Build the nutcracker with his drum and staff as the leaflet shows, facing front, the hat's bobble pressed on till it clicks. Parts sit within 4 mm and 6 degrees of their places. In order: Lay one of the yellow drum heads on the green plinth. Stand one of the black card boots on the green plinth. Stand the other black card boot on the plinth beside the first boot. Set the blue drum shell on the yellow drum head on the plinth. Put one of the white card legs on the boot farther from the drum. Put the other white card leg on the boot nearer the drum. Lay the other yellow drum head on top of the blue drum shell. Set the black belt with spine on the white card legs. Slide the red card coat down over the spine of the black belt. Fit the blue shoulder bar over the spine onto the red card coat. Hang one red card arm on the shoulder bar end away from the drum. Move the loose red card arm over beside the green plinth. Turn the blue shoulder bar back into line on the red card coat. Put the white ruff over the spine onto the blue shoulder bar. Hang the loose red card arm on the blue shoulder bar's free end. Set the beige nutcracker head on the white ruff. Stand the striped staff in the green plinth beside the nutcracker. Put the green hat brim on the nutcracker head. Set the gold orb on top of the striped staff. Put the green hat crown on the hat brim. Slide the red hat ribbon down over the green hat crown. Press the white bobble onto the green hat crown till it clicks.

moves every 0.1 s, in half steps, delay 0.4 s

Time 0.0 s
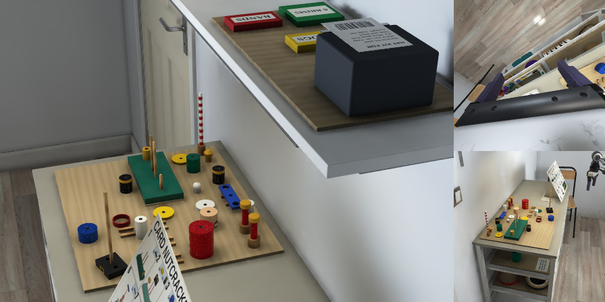C529 R376711538500600500503500600110e294678510

hold
R500496500
R500482500e500482500
R500466500e500464500
R500452500e500454500
R500446500e502452500
R500450500e500454500
R500456500e500456500
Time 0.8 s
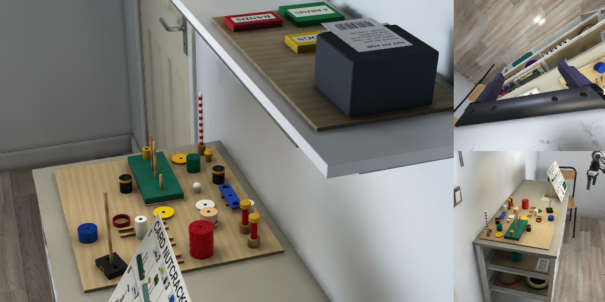C529 R376708538500600500503500600110e294677510

R500460500e500458500
R500462500e500460500
R500472500e498466500
Re498480500
